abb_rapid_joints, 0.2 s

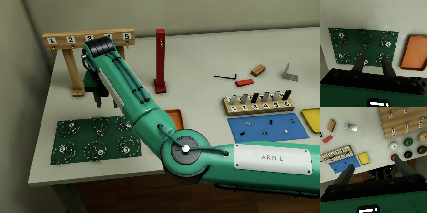R joints 116 13 -93 81 114 -97 69, 578 16 345, 0 0 -100, 0 -100 0, 110. L joints 34 84 -21 55 76 -96 -33, 411 877 137, 1 5 -100, 1 -100 -5, 44. Torso joints 568. Camera -179 701 791, 66 0 -75, 1 -100 0
T_ROB_R: MoveAbsJ [115.8,12.9,-92.7,80.6,114.3,-97.0,68.6], vmax, fine, tool0;
T_ROB_R: g_MoveTo 110.0;
T_ROB_L: MoveAbsJ [34.1,84.0,-20.9,54.6,76.1,-96.1,-33.4], vmax, fine, tool0;
T_ROB_L: g_MoveTo 43.5;
Set_torso [568.3];

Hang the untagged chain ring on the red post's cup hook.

T_ROB_L: MoveAbsJ [45.9,74.9,-23.0,39.0,62.4,-93.6,-43.3], vmax, fine, tool0;
